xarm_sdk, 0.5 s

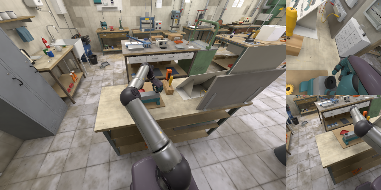R 623 -107 153, 1 0 -100, -54 -84 0, 25, tips 15 19 124, 15 74 125, 6 44 74, -10 40 66, -21 39 59. Base. Camera 24 139 708, 71 -14 -69, -19 -98 0
arm.set_servo_cartesian([622.8, -106.9, 153.5, -179.7, -0.8, -32.4])
arm.set_gripper_position(219)
arm.move_thumb(14.7, 19.2, 124.1)
arm.move_index(15.1, 74.2, 124.9)
arm.move_middle(6.4, 43.8, 73.9)
arm.move_ring(-9.5, 39.9, 65.9)
arm.move_little(-20.9, 39.0, 59.4)
base.move(0.0, 0.0, 0.0)

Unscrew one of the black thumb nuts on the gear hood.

arm.set_servo_cartesian([620.7, -105.6, 149.6, -180.2, -0.2, -50.6])
arm.set_gripper_position(177)
arm.move_thumb(14.8, 21.3, 124.2)
arm.move_index(15.2, 69.2, 124.9)
arm.move_middle(6.4, 43.9, 73.6)
arm.move_ring(-9.6, 39.8, 65.8)
arm.move_little(-21.6, 39.1, 59.0)
